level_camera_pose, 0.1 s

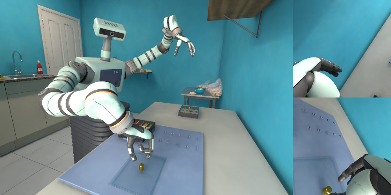R -12 265 362, 0 100 0, 97 0 22, 15, tips 12 20 104, 13 58 106, 5 37 63. L 209 -49 846, 0 100 0, -82 0 57, 81, tips 13 10 103, 18 -89 104, 3 -90 105. Camera 329, 0 24 97, 100 -2 0
R497566341500600500597500522015t500500500i500500500m500500500 L552488462500600500418500557081t500500500i500500500m500500500

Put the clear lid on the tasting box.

R497570341500600500597500523014t500501500i500498500m500500499 L552488461
